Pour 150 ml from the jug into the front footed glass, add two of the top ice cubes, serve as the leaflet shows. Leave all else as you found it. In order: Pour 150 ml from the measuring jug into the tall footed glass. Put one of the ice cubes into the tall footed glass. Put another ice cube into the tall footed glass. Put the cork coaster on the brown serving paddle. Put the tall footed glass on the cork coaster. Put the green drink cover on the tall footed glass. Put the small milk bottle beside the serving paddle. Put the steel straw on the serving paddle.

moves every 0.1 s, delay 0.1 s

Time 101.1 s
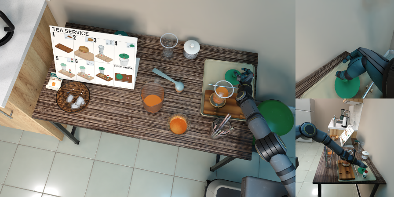C569 R617818412464551578592508538020t513517605i513562605m505537562e613748301

hold
hold
hold
hold
hold
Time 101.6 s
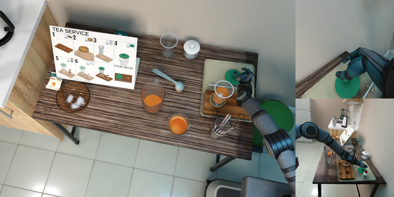C569 R616818412463551578592508538020t513517605i513562605m505537562e617746303

R499508499500499500500
R497517499500498500500
R496524499500497499500
R496526499
R497524499
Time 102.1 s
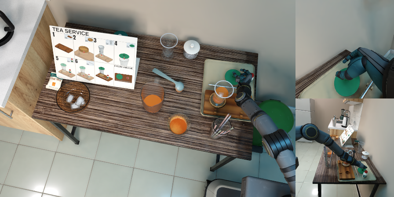C569 R615823412462551577591507540020t513517605i513562605m505537562e617751303

R498523499
R499521499
R500518499
R500512499
hold
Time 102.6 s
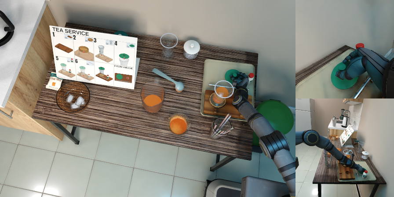C569 R614831411462551577591507541020t513517605i513562605m505537562e618758304

hold
Rt500504500i500497500
Rt500506500i500495500
Ri500495500
Rt500505500i500495500
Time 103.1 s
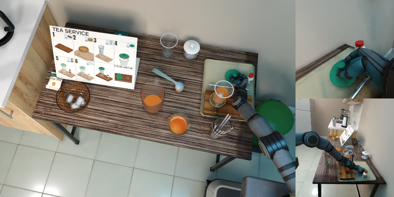C569 R614832411462551577591507541014t513521605i513559605m505537562e618759304

Rt500505500i500495500
Ri500495500
Rt499505500i500495500
Rt500501500i500499500
Rt501505499i501495499m500500499
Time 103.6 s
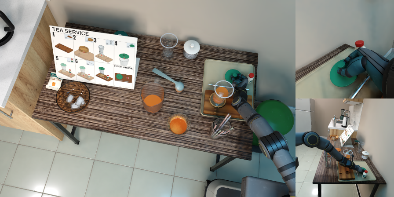C569 R614832411462551577591507541007t512526605i513554606m505537562e618759304

Rt501504498m500500497
Rt501506498i501494498
Ri500495499m500500497
Rm500500498
Rm500500498
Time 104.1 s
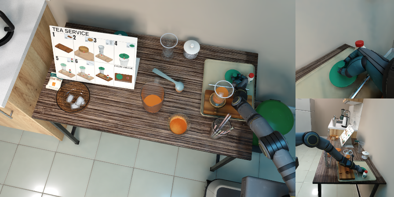C569 R614832411462551577591507541004t513527604i513552605m505537559e618759304

hold
hold
R501492500
R502484500
R503474501
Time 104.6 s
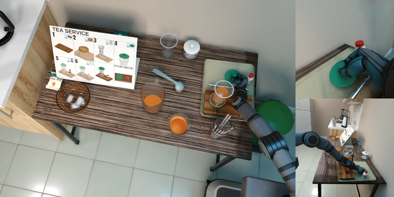C569 R614832411462551577591507541004t513527604i513551606m505537558e617757304

R504467500
R505459498500499500500
R506452494500497500500
R505445486500493500500
R503442477500489500500
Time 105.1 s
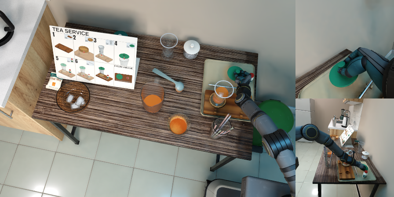C569 R615818411461551576590507542004t513527604i513552606m505537558e617743302

R500441467500485500500
R497442460499481501500
R492445454499479501500i501495498m500500499
R487448450499477501500t501505499i501494498
R481456446500476500500t501506499m500500498
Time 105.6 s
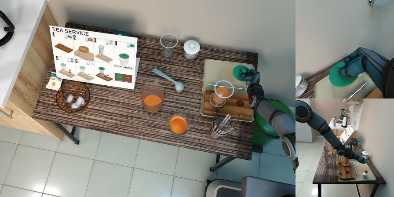C569 R614797398446551567580507559004t513527604i513551605m505537557e627716293

R475464444500475500500t501507499i501493498
R470476448500476500500m500500498
R467486454500478500500
R470495465500483500500
R475500475500487500500
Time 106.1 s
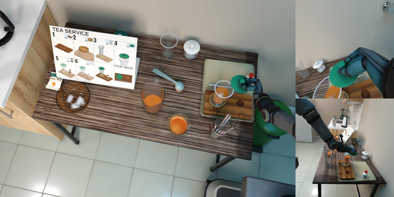C569 R604786378429551549560507580004t513528605i513551605m505537555e636704282

R484501485
R491501493t501505499i500496499
Rt501504499m500500501
R499500499
Rm500500502
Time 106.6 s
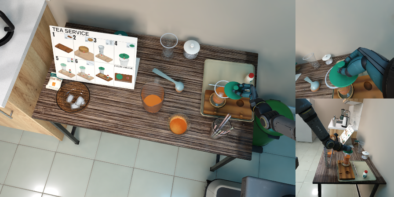C569 R598786373425551542552507585004t513527605i513552605m506537555e636704281

hold
hold
R492503504502500500500
R484506509504500500500
R477510513506500499500
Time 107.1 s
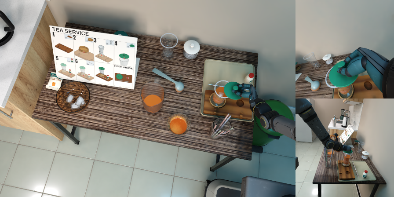C569 R597786373425551542552506585004t513527605i513552605m506537557e636705282

R476512514507500499500
R481514511e482516514
R488515507
R494515503502500500500
R498514501
